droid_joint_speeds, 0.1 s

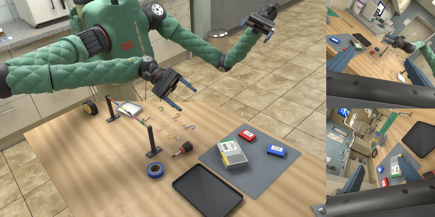R joints 118 64 -117 131 22 -66 -46, 776 -300 217, 95 -6 -29, -25 -73 -64, 73. L joints 44 27 -7 108 -78 74 -7, 772 167 288, 18 -98 -7, -90 -20 39, 110. Torso joints 548. Camera 1287 -877 749, -60 54 -59, 73 68 -11

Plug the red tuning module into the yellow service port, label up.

[-0.05, -0.53, 0.08, -0.35, 0.78, -0.52, 0.07, 0.34, 0.00, 0.00, 0.00, 0.01, 0.00, 0.00, 0.00, 0.00, 0.001]
